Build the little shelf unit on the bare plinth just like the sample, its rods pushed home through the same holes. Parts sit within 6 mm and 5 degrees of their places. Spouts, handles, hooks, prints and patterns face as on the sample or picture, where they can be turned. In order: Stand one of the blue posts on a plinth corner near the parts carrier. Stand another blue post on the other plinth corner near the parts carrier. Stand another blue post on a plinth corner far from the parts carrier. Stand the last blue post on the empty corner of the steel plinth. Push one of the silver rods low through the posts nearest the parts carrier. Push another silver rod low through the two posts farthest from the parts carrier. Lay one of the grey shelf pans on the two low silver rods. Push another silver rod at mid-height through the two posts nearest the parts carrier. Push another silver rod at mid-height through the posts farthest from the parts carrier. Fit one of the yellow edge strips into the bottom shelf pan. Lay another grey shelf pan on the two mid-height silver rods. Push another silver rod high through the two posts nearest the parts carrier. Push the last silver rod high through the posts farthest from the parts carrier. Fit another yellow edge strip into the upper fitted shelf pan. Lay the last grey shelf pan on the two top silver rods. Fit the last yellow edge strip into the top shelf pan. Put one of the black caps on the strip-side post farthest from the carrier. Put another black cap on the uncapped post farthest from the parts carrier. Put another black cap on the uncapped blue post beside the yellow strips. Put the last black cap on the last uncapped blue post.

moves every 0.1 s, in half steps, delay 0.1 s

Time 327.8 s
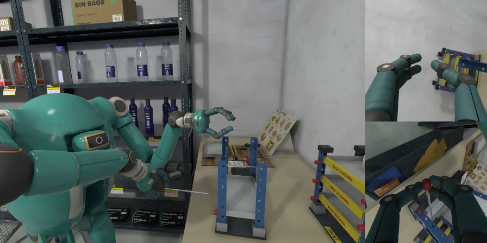C512 R479598422539572557524432570006t500488645i512513646m488511646e427533323 L542538411577505436493600500016t500517645i512484647m488484647e472593479

L563522456588506504500
L553528463586512508500
L543530471584518510500
L533530479582524512500
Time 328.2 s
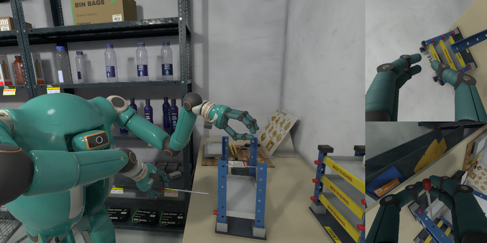C512 R479598422539572557524432570006t500488645i512513646m488511646e427533323 L555544402572547449491579561016t500517645i512484647m488484647e492568475

L524530485578530516500
L516528488577536520500
L510526490571540524500
L504524492565540526500
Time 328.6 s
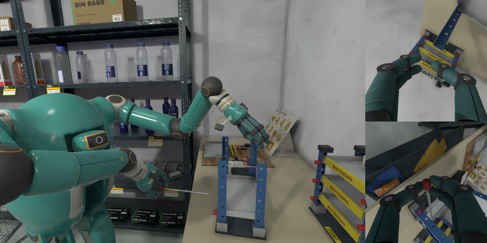C512 R479598422539572557524432570006t500488645i512513646m488511646e427533323 L560552399553580472504531595016t500517645i512484647m488484647e498545466

L500518496549534523500
L500512500534524517500
L500508500518514510500
hold
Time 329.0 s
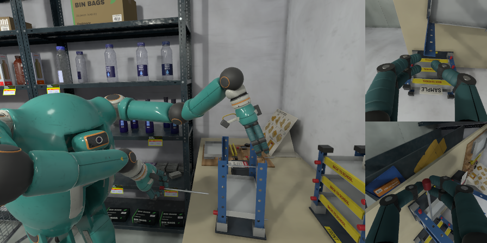C512 R479598422539572557524432570006t500488645i512513646m488511646e427533323 L559555398535593491524501597016t500517645i512484647m488484647e496532456

hold
hold
L502516494
L502534490
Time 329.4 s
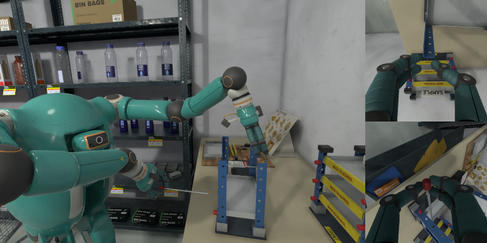C512 R479598422539572557524432570006t500488645i512513646m488511646e427533323 L560556398535593491525500597016t500517645i512484647m488484647e496532456

L502544490
L502542494500500498500
L502540498
L500536500
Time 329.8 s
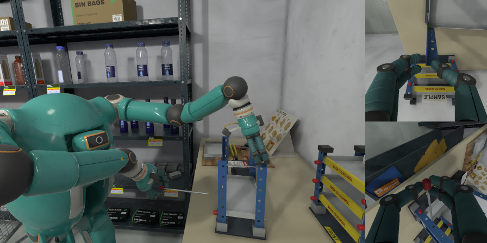C512 R479598422539572557524432570006t500488645i512513646m488511646e427533323 L560565397535593491525500597016t500517645i512484647m488484647e496538456

L500520500
hold
hold
hold
Lt500495500i500506500m500505500
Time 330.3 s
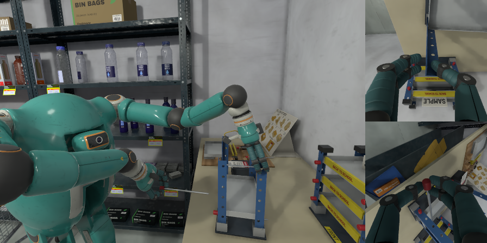C512 R479598422539572557524432570006t500488645i512513646m488511646e427533323 L560568397535593491525500597016t500517645i512484647m488484647e496540456

hold
Lm500505500
Lt500495500i500506500m500505500
Lt500495500i500506500m500505500
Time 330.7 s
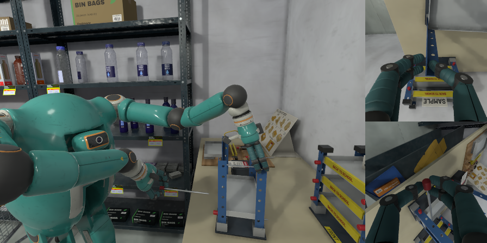C512 R479598422539572557524432570006t500488645i512513646m488511646e427533323 L560568397535593491525500597006t500512645i512490647m488489647e496540456

Li500506500m500505500
Lt500495500m500505500
Lt500495498i500505498m500504499
Lt500485492i500512493m500511494
Lt500477486i500519489m500518490
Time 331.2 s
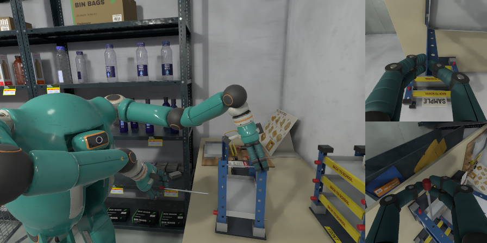C512 R479598422539572557524432570006t500488645i512513646m488511646e427533323 L560568397535593491525500597000t500509646i512493647m488493647e496540456

Lt500475484i500520488m500519489
Li500521489
Lm500519490
Li500520490
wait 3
L498496502
hold
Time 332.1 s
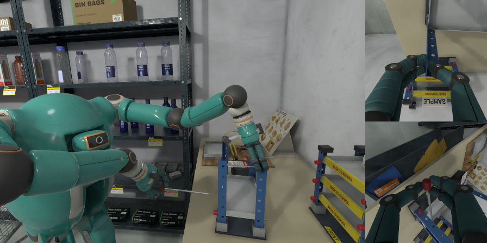C512 R479598422539572557524432570006t500488645i512513646m488511646e427533323 L560569397535593491525500597000t500507645i512495646m488494646e496540457

hold
hold
L490500502
L484502504
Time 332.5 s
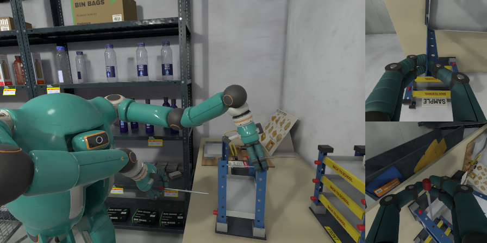C512 R479598422539572557524432570006t500488645i512513646m488511646e427533323 L559569397535593491525500597000t500507645i512495646m488494646e496541457

L484510504
L490514502
L494516500
L494514500
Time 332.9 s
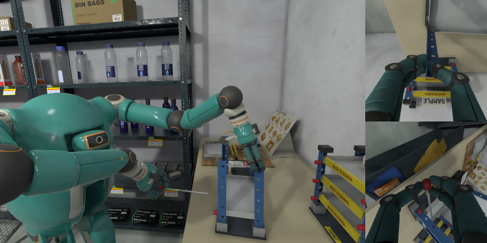C512 R479598422539572557524432570006t500488645i512513646m488511646e427533323 L558569397536593490524501597000t500507644i512495646m488494646e496543459

hold
hold
R510496496498498498500
R520494490
R526494485500498496500
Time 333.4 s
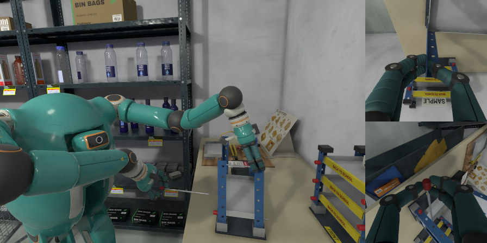C512 R480598421539573557523433570006t500488645i512513646m488511646e428531323 L558569397536593490524501597000t500507644i512495646m488495646e496543459

R528494485500498496500
R524496489e506478506
R520498493
R518500496 L494514502
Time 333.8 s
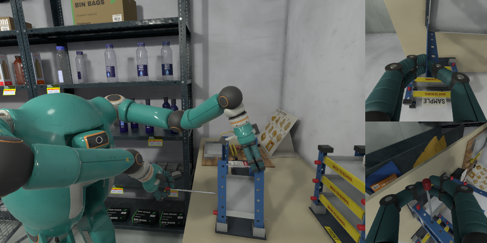C512 R485597419540572557522432570006t500488645i512513646m488511646e428528324 L558569397536593490524501597000t500507644i512495646m488495646e496543459

R518500498
R518496496
R518496496
hold
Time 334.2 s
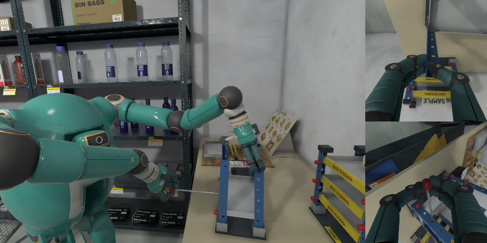C512 R488597418539572557522432570006t500488645i512513646m488511646e430526325 L558569397536593490524501597000t500507644i512495646m488495646e496543459

hold
hold
R514498494t500519491i500481492m500490496
R520498491t500520490m500489495
R524498491i500480491
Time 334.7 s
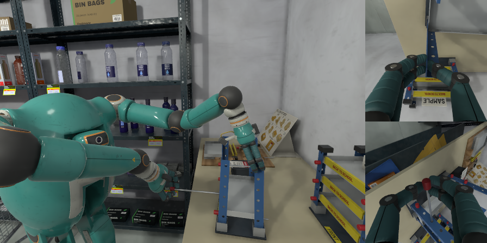C512 R489597418539572557522432570006t500488645i512513646m488511646e430526326 L558569397537593490524501597000t500507644i512495646m488495646e496543459

R522498491
R518498492
R514498494
hold
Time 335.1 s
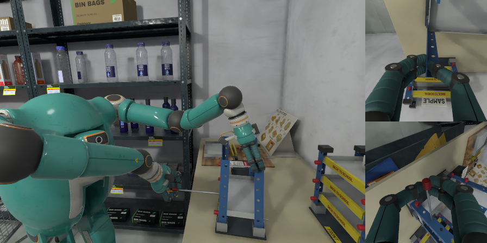C512 R491597418539572557522432570006t500488645i512513646m488510645e431525326 L558569397537593490524501597000t500507644i512495646m488495646e496543459

hold
R526498491
R544498487
R558498485500502496500
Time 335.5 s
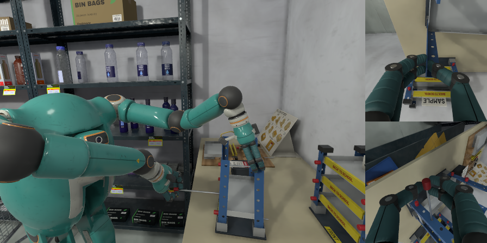C512 R494597417539572557522432570006t500488645i512513646m488510645e432525328 L558569397537593490524501597000t500507644i512495646m488495646e496543459

R562498482e514502516
R564498482498502496500
R564498482498502496500
R564498482
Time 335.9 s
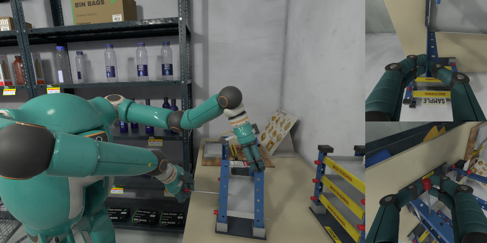C512 R505598415540572557521433571006t500488645i512512646m488510645e434527331 L558569397537593490524501597000t500507644i512495646m488495646e496543459

R564498480500502496500
R558496483500504494500
R550496485
R534496489
